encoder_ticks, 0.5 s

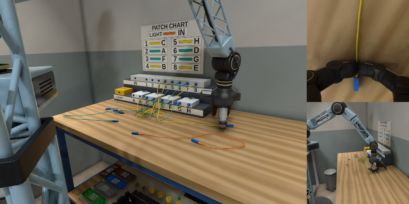R joints 73 60 5 86 -5 33 -39, 332 -712 4, 5 -2 -100, 88 -47 5, 0, tips 0 -12 158, 30 119 162, 0 8 160, -30 121 160. Torso joints 596. Base. Camera -366 -271 347, 94 -19 -28, -21 -98 -4
2882,2725,2108,3021,1996,2424,1607,0,0,-12,158,30,119,162,0,8,160,-30,121,160,596,0,0,2048

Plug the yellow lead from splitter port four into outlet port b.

2901,2662,2126,3088,1988,2421,1571,0,0,5,147,30,104,172,0,-21,139,-30,106,171,596,0,0,2048
